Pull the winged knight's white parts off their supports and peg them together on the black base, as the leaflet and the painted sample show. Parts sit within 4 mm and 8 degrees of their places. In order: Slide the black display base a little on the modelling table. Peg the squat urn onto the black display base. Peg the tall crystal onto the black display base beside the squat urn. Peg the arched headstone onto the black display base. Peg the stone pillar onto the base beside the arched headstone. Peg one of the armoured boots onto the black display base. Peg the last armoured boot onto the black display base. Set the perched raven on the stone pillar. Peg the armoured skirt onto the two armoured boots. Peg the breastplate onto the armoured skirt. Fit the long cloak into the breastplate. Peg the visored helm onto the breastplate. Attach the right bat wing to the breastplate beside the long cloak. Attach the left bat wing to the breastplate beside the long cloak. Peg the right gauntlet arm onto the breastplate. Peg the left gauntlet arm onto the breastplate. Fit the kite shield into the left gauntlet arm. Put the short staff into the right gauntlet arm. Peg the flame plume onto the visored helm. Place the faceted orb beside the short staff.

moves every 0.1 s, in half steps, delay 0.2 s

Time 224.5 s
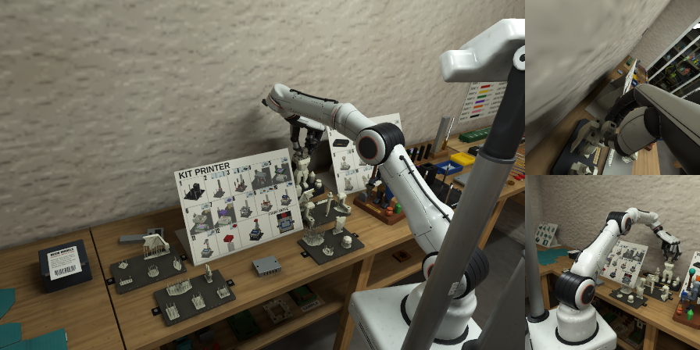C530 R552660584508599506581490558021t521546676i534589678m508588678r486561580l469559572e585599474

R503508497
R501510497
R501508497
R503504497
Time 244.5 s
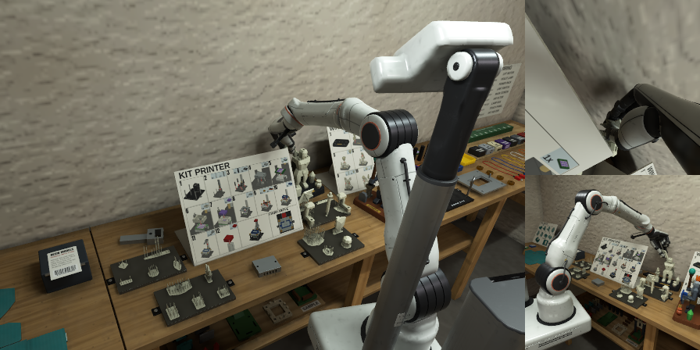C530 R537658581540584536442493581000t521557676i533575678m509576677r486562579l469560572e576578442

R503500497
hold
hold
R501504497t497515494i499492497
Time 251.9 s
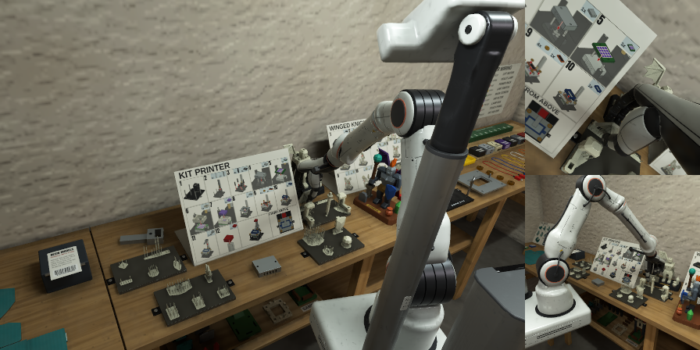C530 R554692547500600502443499582023t522544677i534589678m509589678r486557594l469555585e589565441

hold
Rt500503500i500496500m500498500
Rt500505500i500494500m500496500
Rt500505500i500494500m500496500
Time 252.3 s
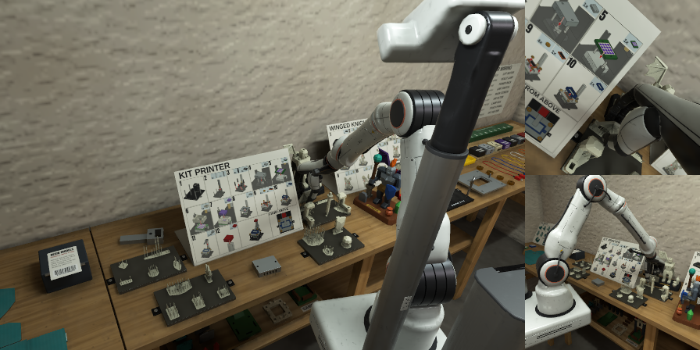C530 R554692547500600502443498582020t522546677i534587678m509587678r486557594l469555585e589565441

Rt500505500i500494500m500496500
Rt500504500i500494500m500496500
Rt500504500i500493499m500496500
Rt500505500i500498499m500495500
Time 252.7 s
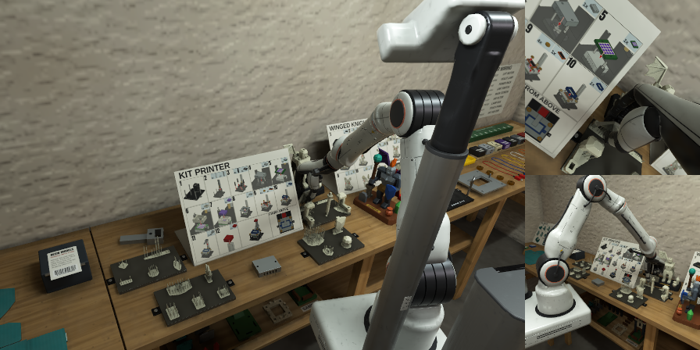C530 R554692547500600502443498582009t522551677i534580679m509583678r486557594l469555585e589565441

Rt499500500m500495500
Rm500495500
Rt500507498i499495499m500498499r500500499
Rt502519494i498490497m499494496r500500496l501501497
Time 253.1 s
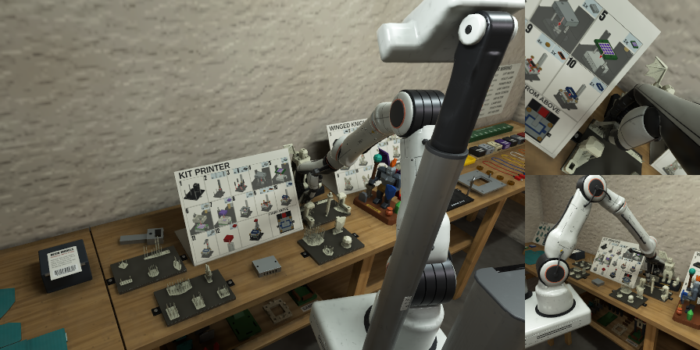C530 R553692547500600502443498582006t521552677i534580678m509578679r486557594l469555585e589565441

Rt503528490i497485495m499489494l501501496
Rt503529489i496485494m499488494r500500496
Ri496485494r500500496l501501496
Rr500500496
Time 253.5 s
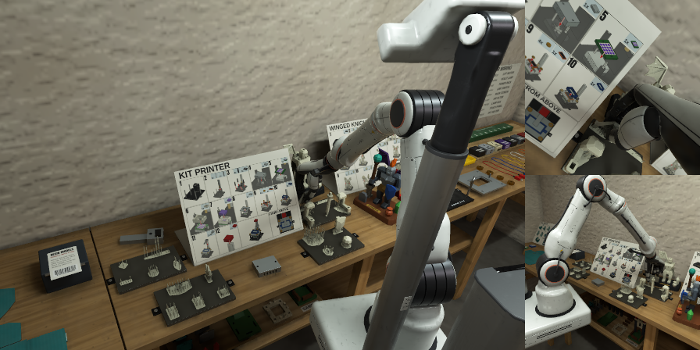C530 R553692547500600502443498582000t521556676i534577678m509577677r486557589l470556581e589565441

Rr500501496l501501497
Rr500501496l500501497
R503494501
R503476501r499501496l500501497
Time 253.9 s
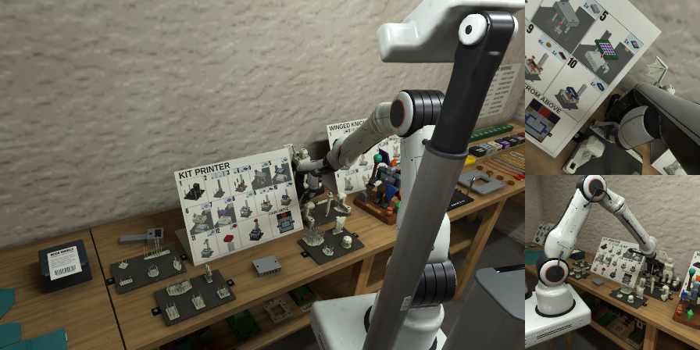C530 R553692547500600502443498582000t521556676i534577678m509577677r486558584l470558576e589565441

R503454501
R503428501r499501497l500501497
R503412503r500502498
R503420501m499487494
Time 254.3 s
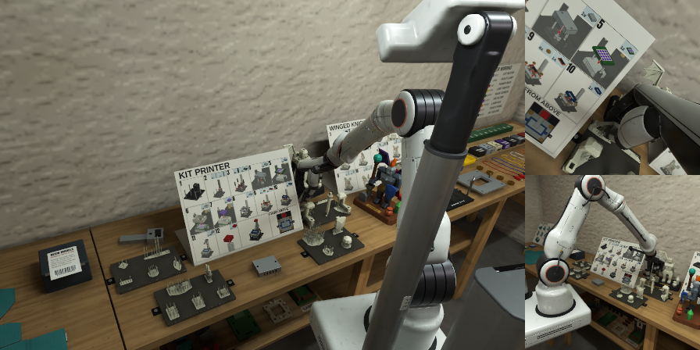C530 R553685547500600502443498582000t522558676i534576678m509577677r486559581l469559573e590563437

R501442497
R501468497
Rt502522491i497488495m499488493r499502499
Rt502518493i498490496m499490494
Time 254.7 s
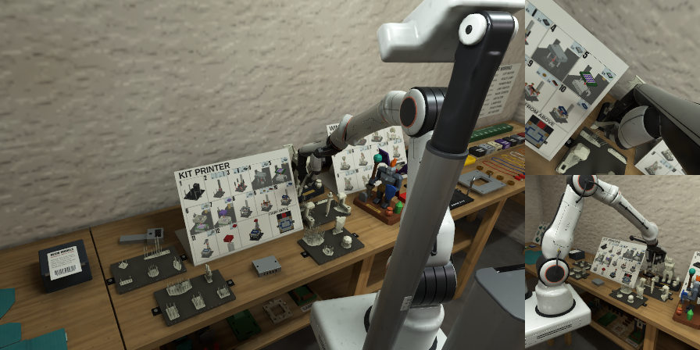C530 R554672547500600503443498582000t522558676i534576678m509578678r486560579l469559572e591560431

Rt502516494i498491497m500491495
hold
hold
R503480514
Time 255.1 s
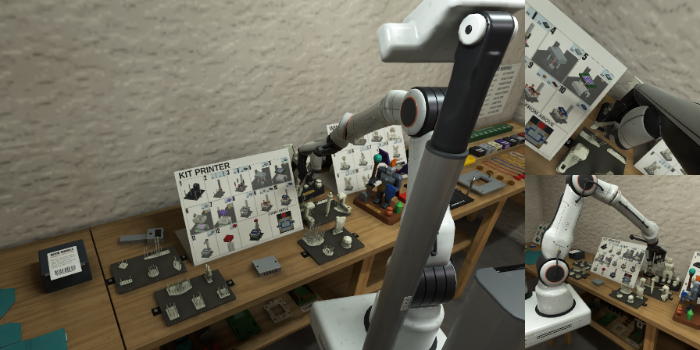C530 R554672547500600502443498582000t522558676i534576678m509578677r485561579l469559572e591560431

R504462530
R506448555t501518493i497490496m499490495
R507442571500498500500t501517494i498491496
R509436583
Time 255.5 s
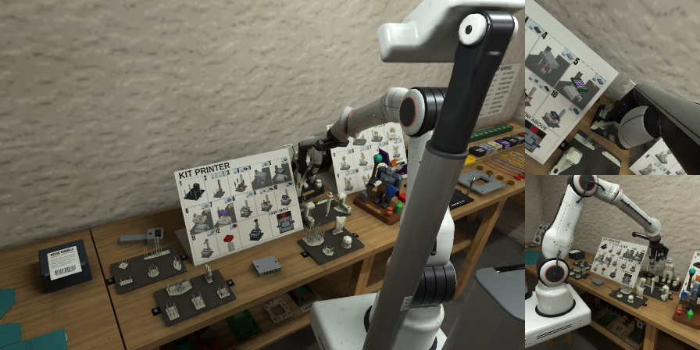C530 R554664556500600502443498582000t522557676i533576678m509578677r485561579l469559572e590562434

R510434585t502519493i498490496m499489495
R511434587502498499500t502522492i497489496m499488494
R511434587t502525490i497487495m499486493
R508440580
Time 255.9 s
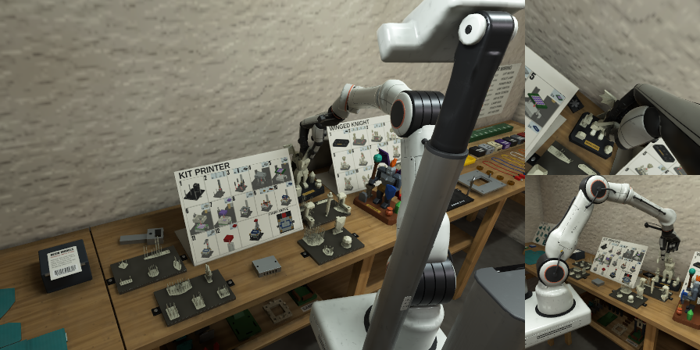C530 R556651575500600501441499581000t522558676i534576678m509578677r485561579l469559572e590568447

R506442574502500499500
R507462571502498499500
R508492573
R507528559
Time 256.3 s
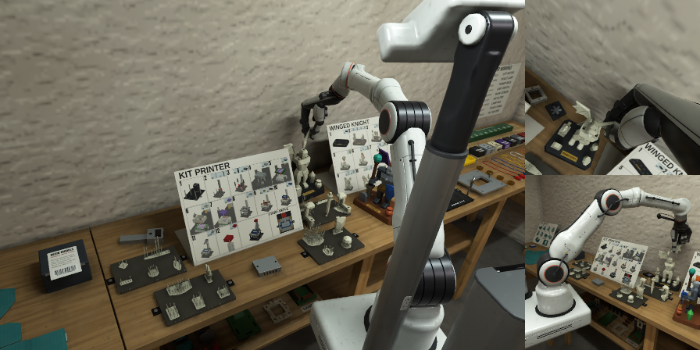C530 R558641591501600501441500580000t522558676i534576678m510578677r485561579l469559572e590581462

R504556530502500499500
R501562508
R499550498
R501530497
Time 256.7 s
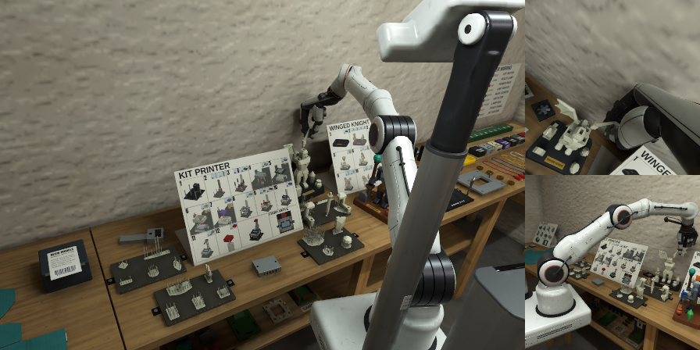C530 R559653598502600500440501580000t522558676i534576678m510578677r485561579l469559572e590591470

R501510497
Rt502518493i497491496m498488494
R499498498t501516494i497492497m498489494
hold
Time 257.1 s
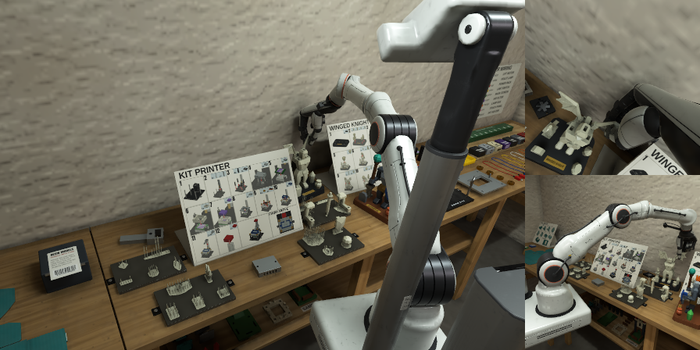C530 R559655598501600501441500580000t522558676i534576678m509578677r485561579l469559572e590590470

Rt502516494
hold
R502500495
R502502495503500501500
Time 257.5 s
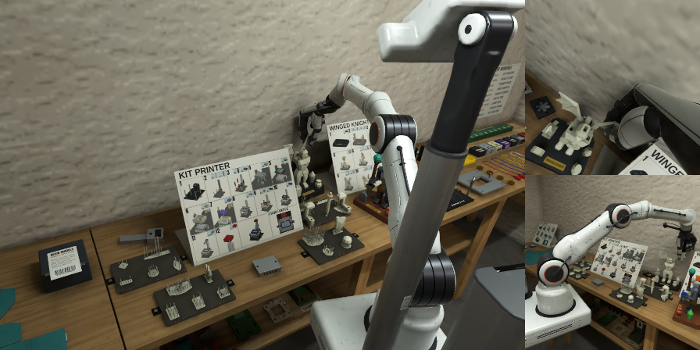C530 R558656598501600501441500580000t522557676i533576678m509577677r485561579l469559572e590590470

R502502495
R501500497
R500502500
R498502501
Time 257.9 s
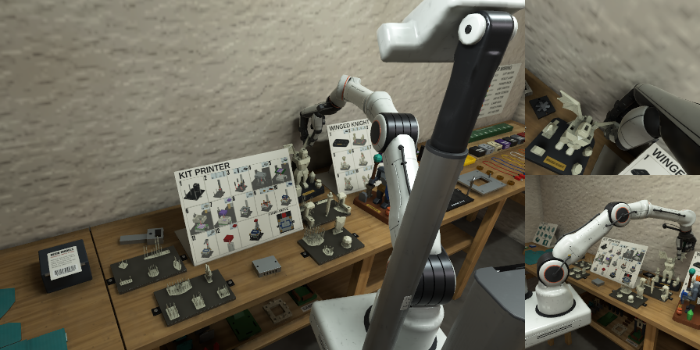C530 R559656597501600502441499580000t522557676i533576678m509577677r485561579l469559572e590589469

R499500498
R501498496
R502500493
R502500495
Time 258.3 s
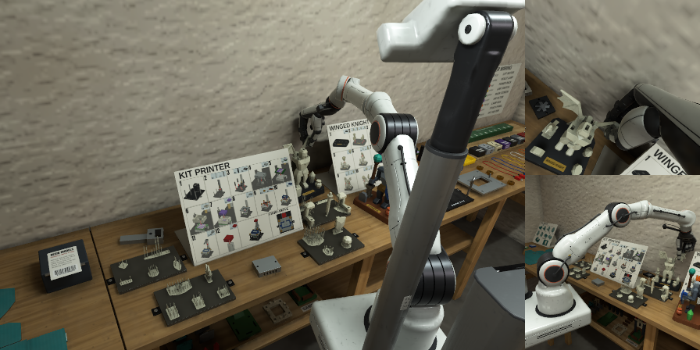C530 R558657597501600502441499580000t522557676i533576678m509577677r485561579l469559572e590589469

R503500497
R504502499
R503500501
R501500502
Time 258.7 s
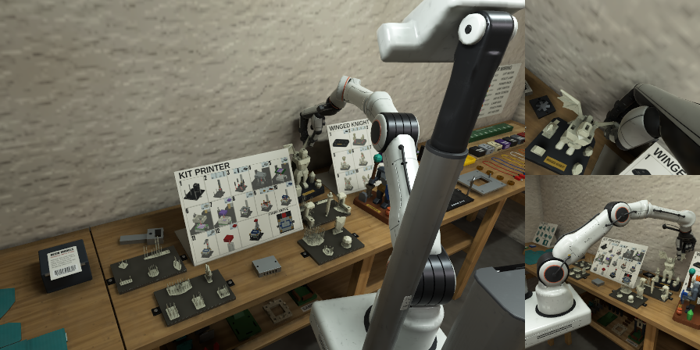C530 R559657597501600502441498580000t522557676i533576678m509577677r485561579l469559572e590589469

R498500501
Rt501516495m499490495
R499498496
R501498496
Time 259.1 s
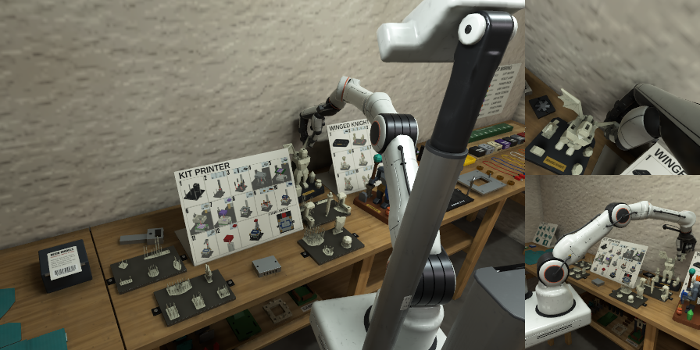C530 R559658598501600502441499580000t522557676i533576678m508577677r485561579l469559572e590589469

hold
R501500497
hold
hold
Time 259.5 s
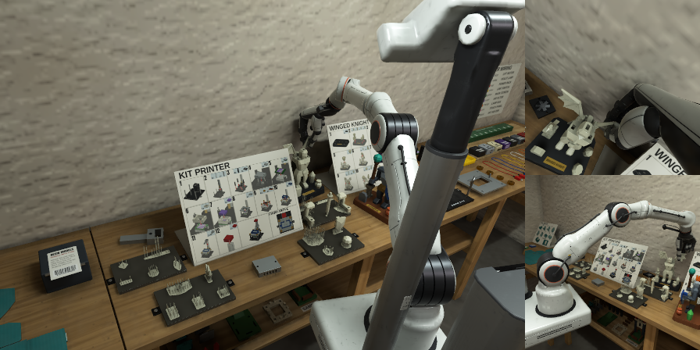C530 R558658597501600502441499580000t522557676i533576678m508577677r485561579l469559572e590589469

hold
R501502497
R501506497
R501510497
R501508497
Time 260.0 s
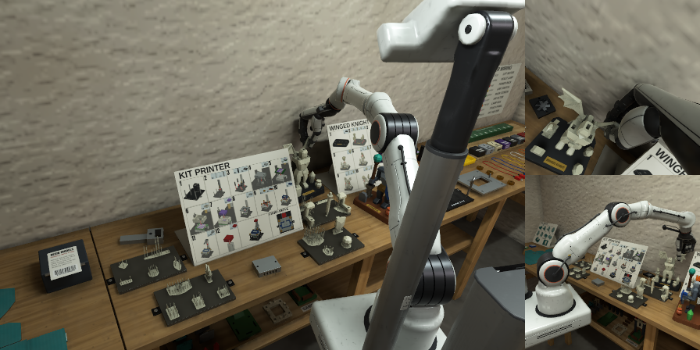C530 R559659597501600502441499580000t522557676i533576678m508577677r485561579l469559572e590589469

R501504497
Rt501517494m500489495
Rt501520492i498490496m500488494
R499502498t501523491i498488496m499486493
Rt501518493i498491496m499489494
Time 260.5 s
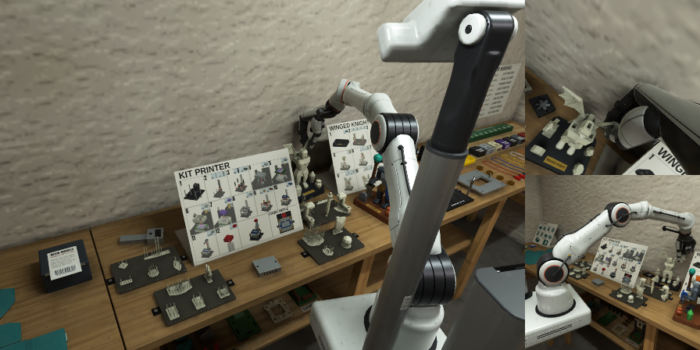C530 R559660597501600503441498580000t521558676i533576678m509578677r485561579l469559572e590589469

R501500497t500506498i499497499m499496498
R501498497t500499500i499501500m500501500l500500501
Rt500499500i500502500m500501500l500500501
Rt500498500i500502500m500502500l501500500
R501498497t500498500i500502500m500502500l501500500
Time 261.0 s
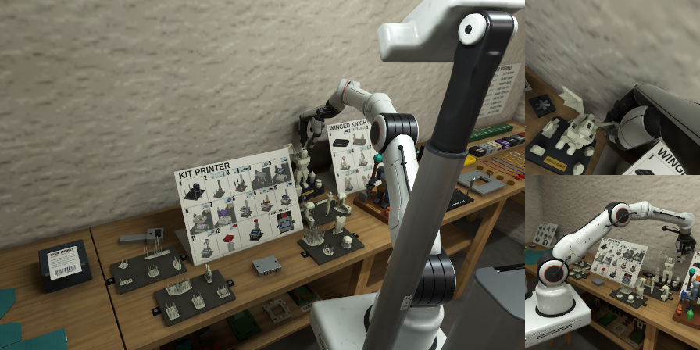C530 R559660597501600502441499580001t521556676i533577678m509579678r485561579l468559572e590589469

Rt500494500i500506500m500506500r500499502l501499501
Rt500489500i500511500m500510500r500500505l500500504
Rm500507500r500498505l500499505
Rr500497509l501497508
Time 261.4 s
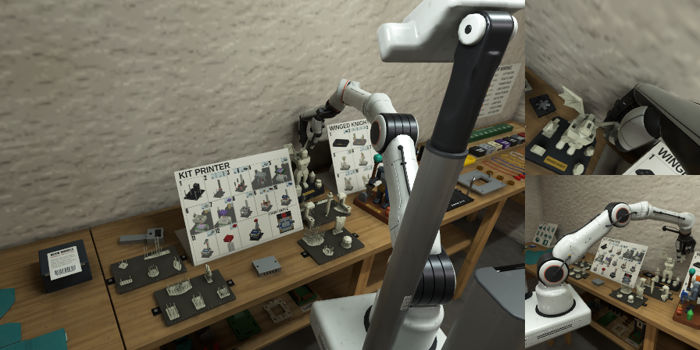C530 R559660597501600502441499580010t521551676i533582678m509584677r485561580l469559573e590589469

Rr500498506
R501494497m500501500r500501505l501499503
R501480497r500500503l501500502
R501460497l501500502
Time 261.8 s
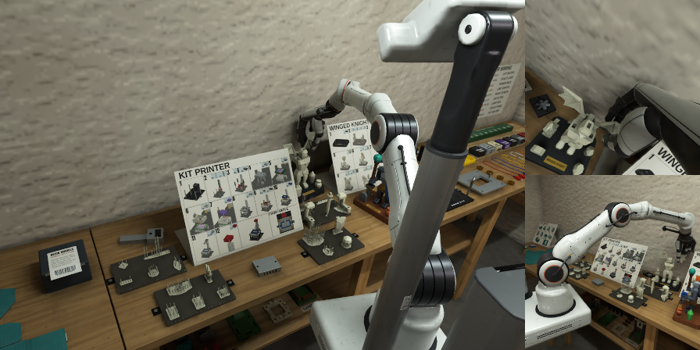C530 R559660597501600502441499580024t521544676i534590678m509589677r486558589l469556582e590589469

R501440497r500499502
R499428498r500499502l501500502
R499432498
R501448497
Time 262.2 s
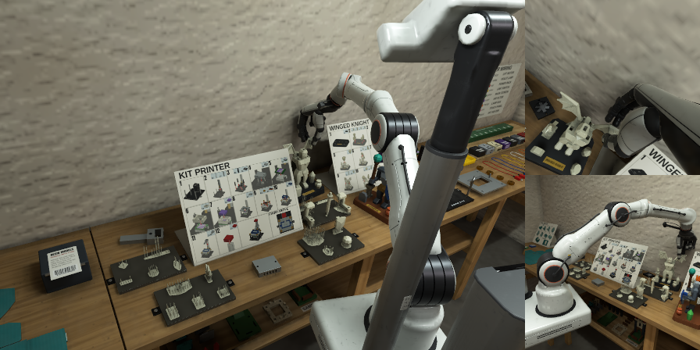C530 R559648597501600503441498580025t521544676i534590678m509590677r486558593l470556584e590589469

R501472497
hold
R499498498
hold
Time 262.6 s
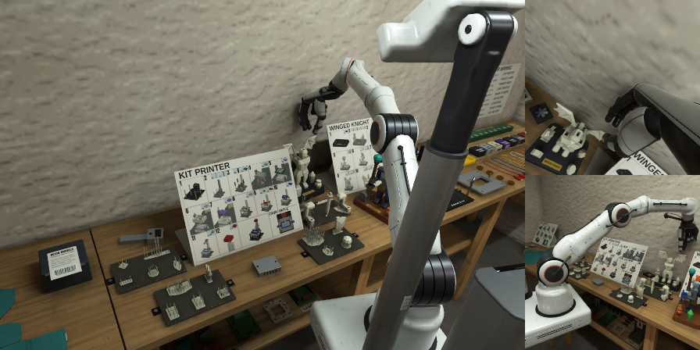C530 R559641597501600503441498580025t521544676i534590678m509590677r486557594l470556585e590590469

hold
R508498487
R514498474
R518496471
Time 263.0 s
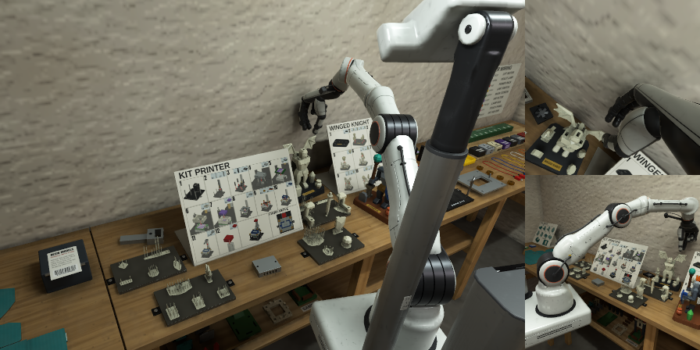C530 R559641597501600502441499580025t521544676i534590678m509590677r486557594l470556585e590589469

R515496476
R508498487
hold
hold
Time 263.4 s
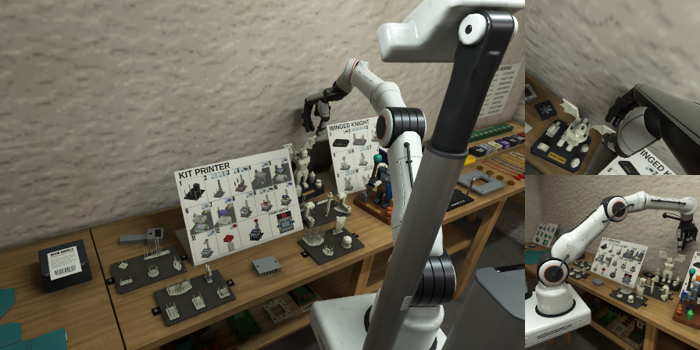C530 R562641592501600503441498580025t521544676i534590678m509590677r486557594l470556585e591582463

hold
hold
R501498496t500498501i500503501m500499500
Rt500486503i499517504m499490494
Rt499466503i495535503m498474467
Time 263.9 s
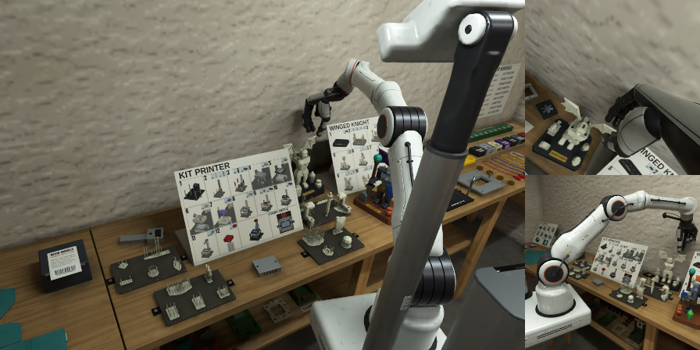C530 R562641592501600502441499580025t521543676i534590678m509590677r486557594l470556585e591582463

Rt500456500i490547498m500473443
Rt501458496i492538494m500489446
Rt501473496i493521495m502500468
Rm501500486
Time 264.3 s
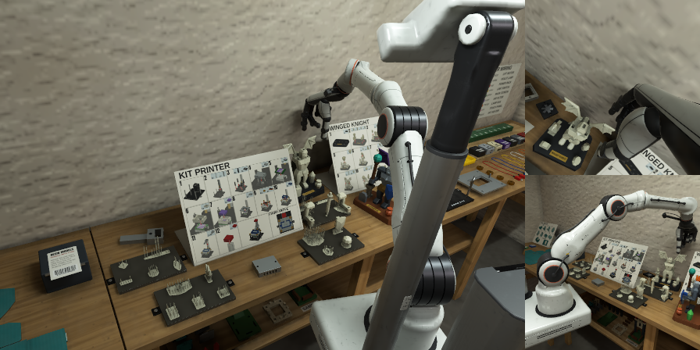C530 R562641592501600502441499580073t521503679i526635680m507560629r486557594l470556585e591582463

Ri498502499m501499494
hold
R500502487500504500500t500505501i500496501
R500508468501514502500t500511502i500494501
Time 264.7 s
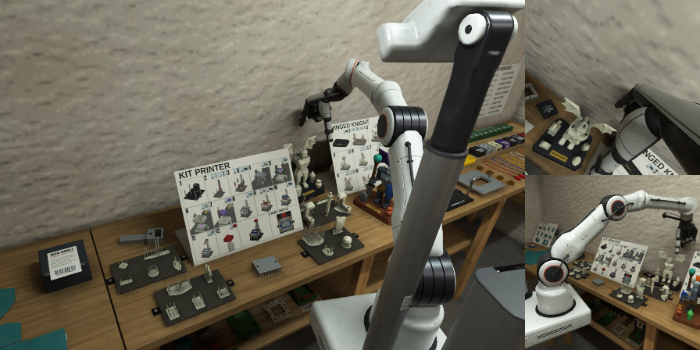C530 R562641592501600502441499580098t521484675i522644678m509562606r486557594l470556585e591582463

R500514449501524504500t500515501i500491500
R498520437503532503500t500513500i500493499
R499528435503536503500t500510500
R498528437501538504500t500511500i500494499
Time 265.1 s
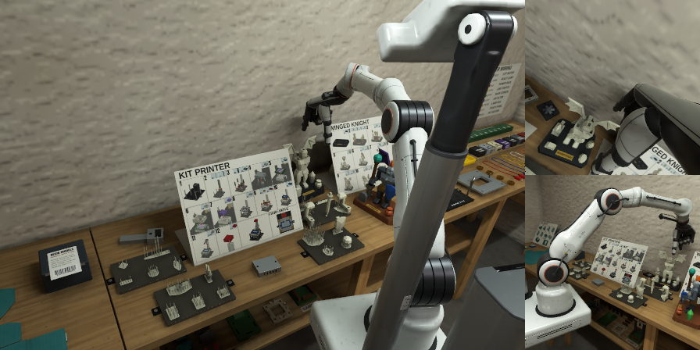C530 R562644585499600503452497587078t522498677i522633680m509562606r486557594l470556585e591571451

R498528444501536504500t500512500i500490500
R499526448501536504500t500510500i500490500
R500526449501536502500t500510500i500489500
R498522452501536502500t500509500i500490500
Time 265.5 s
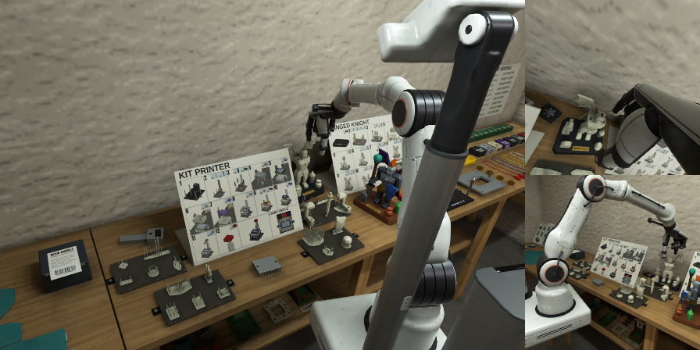C530 R561651571495600506481493598057t522514677i522621678m509562606r486557594l470556585e590563436

R497522454501536502500t500509500i500489500
R500522456501536502500t500509500i500488500
R500524456501536502500t500509500i500487500
R499524454501536502500t500510500i500487500
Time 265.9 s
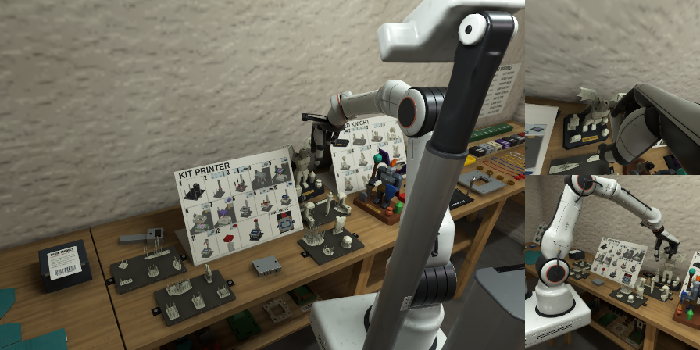C530 R560656562494599508505492600041t522524677i522609679m509562606r486557594l470556585e588559428

R499524454501538502500t500510500i500488500
R501524453501538502500t500511500i500493500
R502524455501538502500t500504499i500493498m500500499l500500499
R499524454501538504500i500499500m499500500l500499500
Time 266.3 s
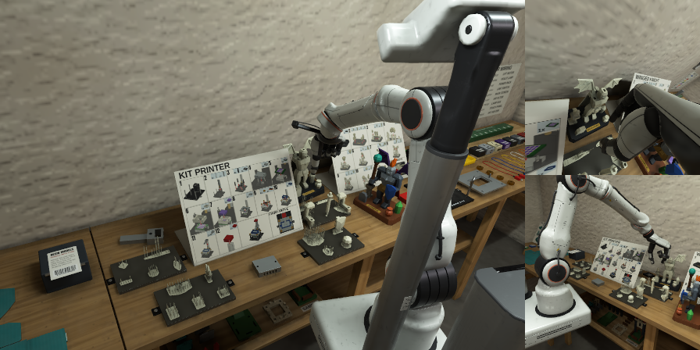C530 R559661552493599511532492594020t522536677i522593679m509562606r486557594l470556585e587558422

R498526452501538504500t499500500i500499500
R500526451499538503500t500510498i501491498m500500498r500500498l501500498
R500528449499538503500t501519495i502481494m500499495r500500496l501501496
R498530446499538503500t500500501i499503500m500500501r500500501l501500500
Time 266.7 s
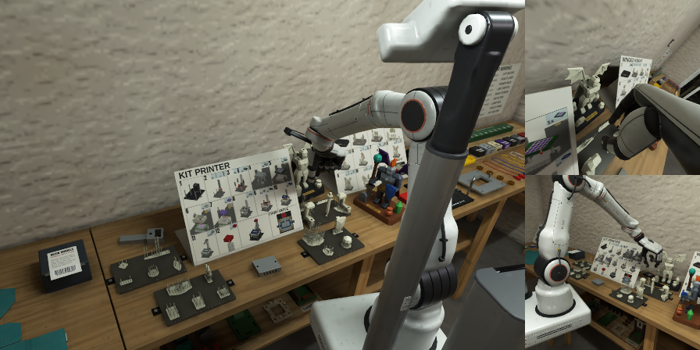C530 R559668541493599515560492580012t521542676i522588678m509562605r486557593l470555584e585557420

R498532446501538502500l500500502
R500536443501536502500
R498536446499532503500i499504501
R500530458499522503500
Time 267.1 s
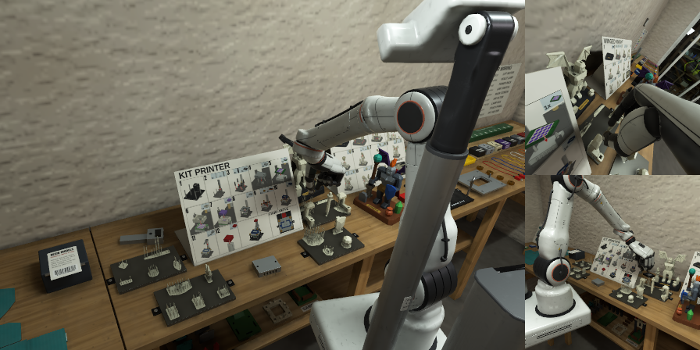C530 R558675529494598518580494560012t521543677i522589677m509562606r486557594l470556584e582557420

R500520475498512501500i500501501
R502510489i500501500
Rm499500500
hold
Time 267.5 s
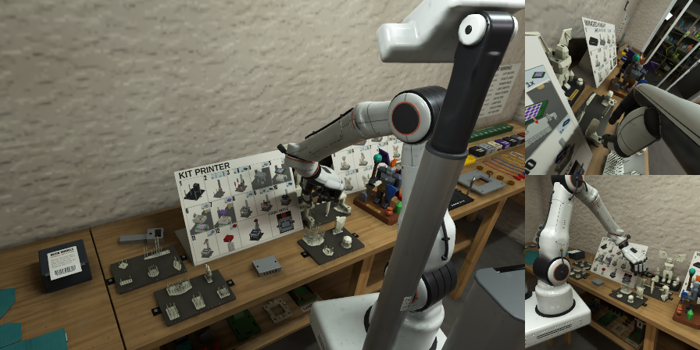C530 R558680522495598518586495551014t521542677i522590678m509562606r486557594l470556585e581558421

Ri500501500
R502504499
R502518499i500501500
R501534502i501501500m499500499
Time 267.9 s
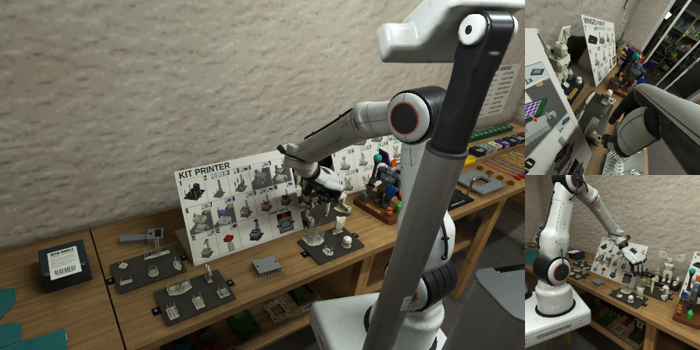C530 R558680523495598518586495551014t521542677i522590678m508562606r486557594l470556585e580558421

R503548501
R502556499
R502556499m499499500
R502550499i500501501
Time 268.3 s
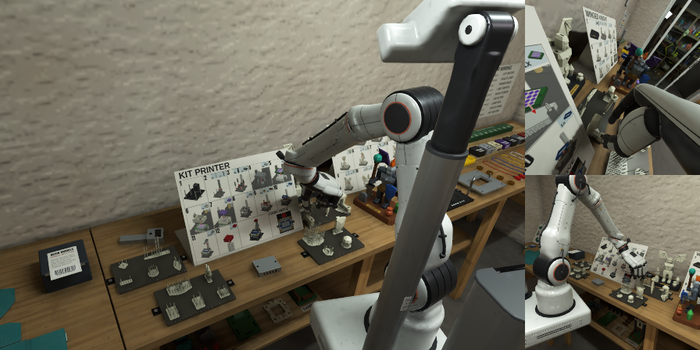C530 R558689523495598517586495551014t521542677i524590678m507563606r486557594l470556585e577561427

R501540497i501501501
R501528497
R502512499i501500500
Rm499500500
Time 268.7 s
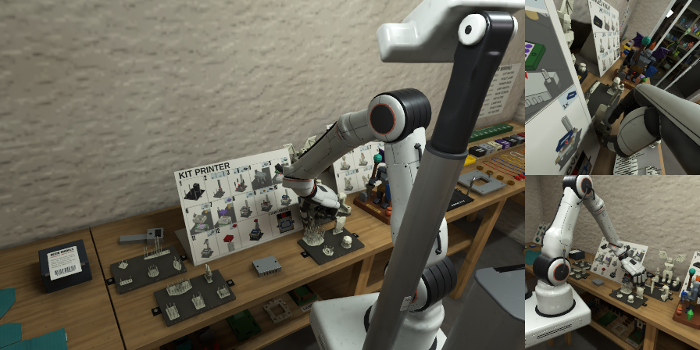C530 R558700523495598517586495551014t521542677i525591679m507562606r486557594l470556585e573563432

R501498497
Rt500506500i500495500
Rt500507500
Rt500506500i500495500
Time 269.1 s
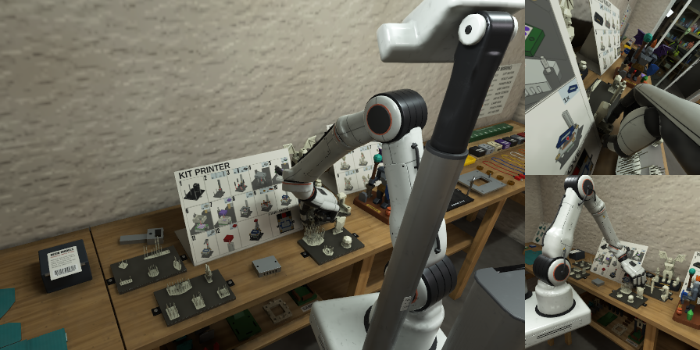C530 R558701523495598518586495551009t521545677i526588679m506562606r486557594l470556585e573564432

Rt500506500i501494500
Rt500503500i500494500
Rt500507498i499494498m501500499r500500499
Rt501515495i500486494m501500496r500500496l501500497
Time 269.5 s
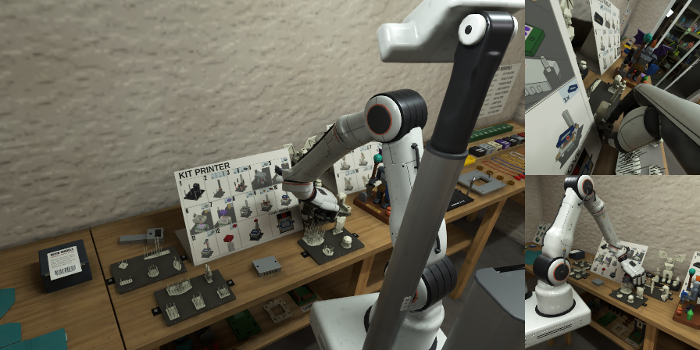C530 R558700523495598518586495551003t521548678i526584680m506562606r486557594l470556585e573564432

Rt502523492i502479491m501499495l501501496
Rt502523492i502478492m501500495r500500496
Rt502523492m501500495r500500496l501501496
Ri501478492m501500496r500500496
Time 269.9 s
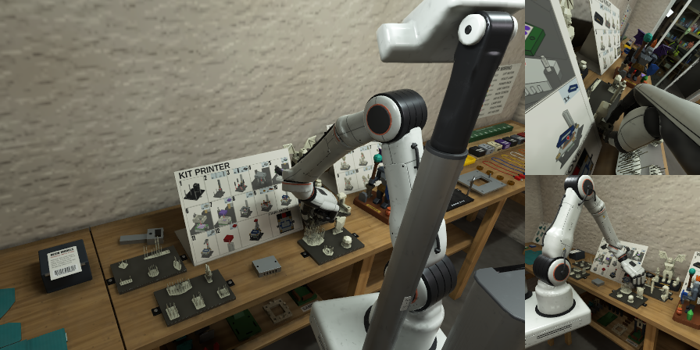C530 R558701523495598517586495551001t521550677i526583678m507561601r486557590l470556581e573564432

Rm501500496r500501496l500501497
Ri500477491m501500496r500501496l500501497
R502492499m501500496r500501496l500501497
R504476499m501500496r500501496l500501497
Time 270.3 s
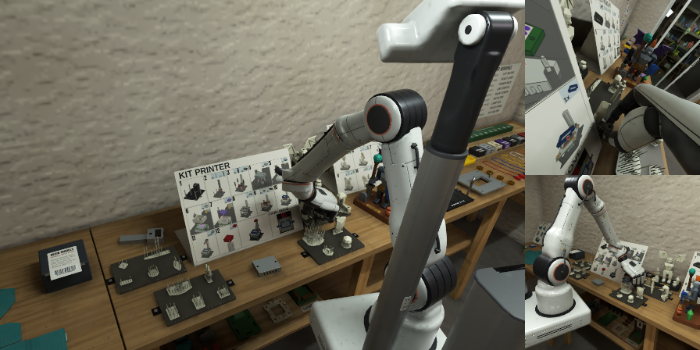C530 R557701523495598518586495551001t520550677i523583678m509562595r486558584l470558576e573564432

R503456497t504523492m500501496l500501497
R503442497r499502498
R502438499m500502498r499502498
R502444499
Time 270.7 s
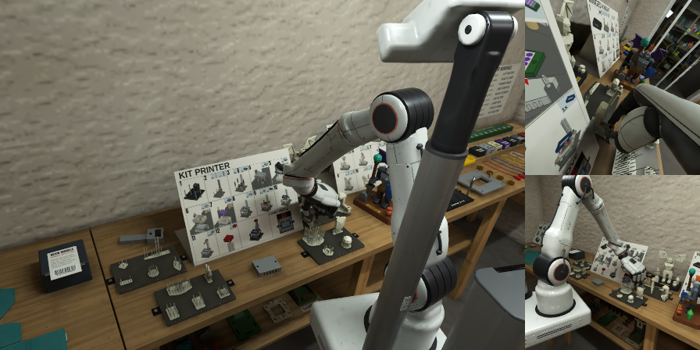C530 R558691523495598518586495551002t519551677i522583678m509563590r486560580l469559573e576561427

R500458500
R500478500
hold
hold
